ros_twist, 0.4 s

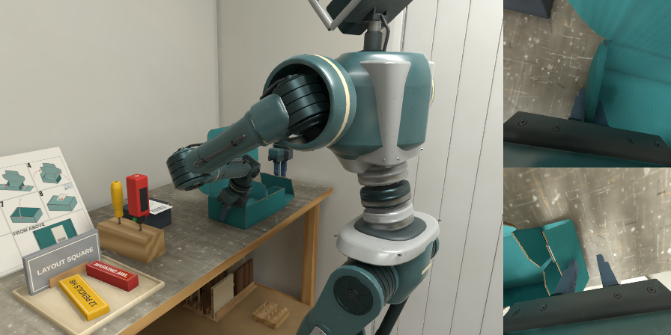R 514 -292 83, 0 1 -100, 13 -99 -1, 35. L 482 37 25, 46 7 -89, 14 -99 0, 9. Base. Camera -367 804 507, 66 -70 -27, -73 -69 0

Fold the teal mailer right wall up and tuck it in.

right_twist: {linear: {x: -0.017, y: 0.125, z: 0.051}, angular: {x: 0.01, y: 0.01, z: 0.02}}
right_gripper: {position: 0.056}
left_twist: {linear: {x: 0.000, y: 0.000, z: 0.000}, angular: {x: 0.00, y: 0.00, z: 0.00}}
left_gripper: {position: 0.000}
cmd_vel: {linear: {x: 0.000, y: 0.000}, angular: {z: 0.000}}
